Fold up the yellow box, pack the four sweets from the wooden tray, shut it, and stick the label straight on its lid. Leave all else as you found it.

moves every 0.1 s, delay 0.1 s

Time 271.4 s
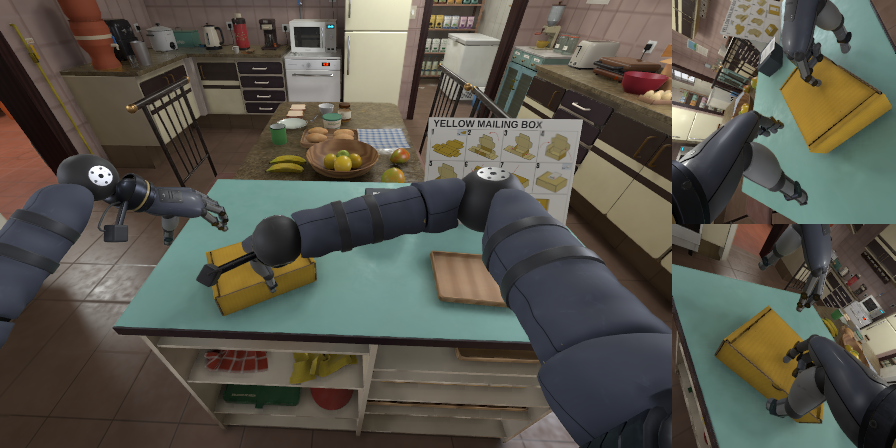C540 R462611345500600509444492582036t515511624i515580625m506544574r490541566l479539560e557556333 L422604365487596526411500454093t515507624i521400626m504397626r488397622l472398603e391580270 E481540

R540483521510508505500t500510500i500495500e539493495 Lt500490500i500506499m500511500r500511500
R550494527513510507500t500507500i500495500e549501492 Lt500491500i500507499m500511500r500511500l500506503
R554501528513511507500t501500500i501496500r500500499e550509488 Lt500490500i500510500m500512500r500511500l500508503e500499500
R554504528513512506500t501500500i500497500r499500500e548512484 Lt500490500i500510500m500512500r500511500l500508502e500500499
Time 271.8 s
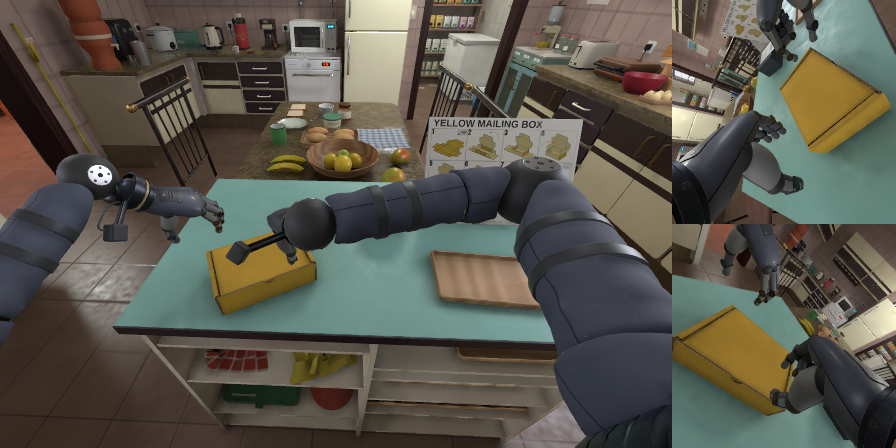C540 R479605355494597525456475586019t515523624i515571625m506544574r490541566l479539560e576556330 L422603365487596526411500454067t515494625i521411626m504412626r488412622l472406608e391580270 E481540

R553505528514512506500t500501500i500498500e545511482 Lt500491500i500511500m500512500r500512500l501513501
R552505528514511507500t500507499i500495499m500500498r500500499l500500499 Lt500491500i500511500m500507500r500511500l500512500
R551505527513511507500t500501500i500499500m499500500r500499500l500499500 Lt500492500i500505500m500506500r500505500l500511500
R549504525513511506500t500501500i500501500e532509479 Lt500497500i500505500m500504500r500503500l500504500
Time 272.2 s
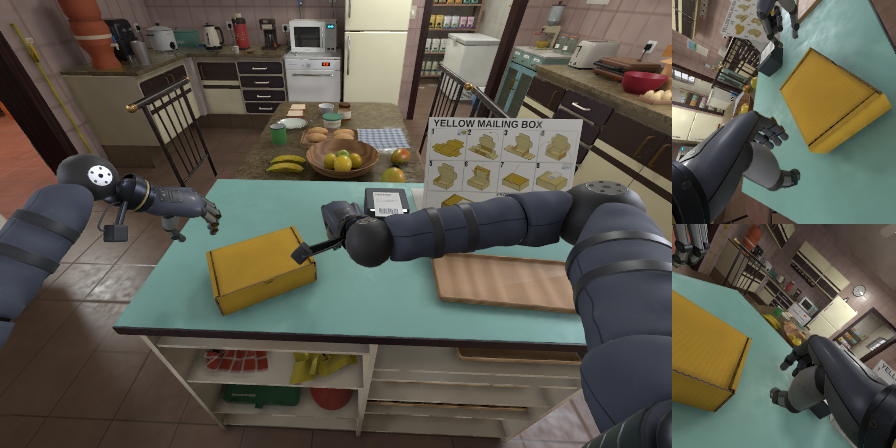C540 R503606369491589545475454585015t515525624i516567625m506544573r490540566l479539559e596562321 L422603365487596526411500454043t515483625i521425626m504425626r488426622l472422609e391580270 E481540

R545504524512510505500m500500501r500500501l500500501 Lt500497500l500503500
R541504523511509505500 Lt500493498i500506499m500503499
R539504522511509505500 Lt500498500i500501500m500500499
R539504521511509505500
